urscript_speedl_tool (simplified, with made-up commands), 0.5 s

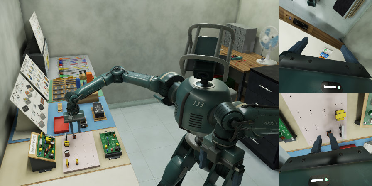R -363 811 1204, 0 100 -1, -96 0 -29, 27. L 238 548 575, 0 100 0, 56 0 -83, 110. Base. Camera 865, 0 43 90, 100 0 0

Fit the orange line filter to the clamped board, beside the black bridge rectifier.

right: speedl(in_tool([-0.015, 0.018, 0.021, 0.01, 0.01, 0.00]), a=5)
right: rq_move(192)
left: speedl(in_tool([0.000, 0.000, 0.000, 0.00, 0.00, 0.00]), a=5)
left: rq_move(0)
set_base([0.000, 0.000, 0.000])
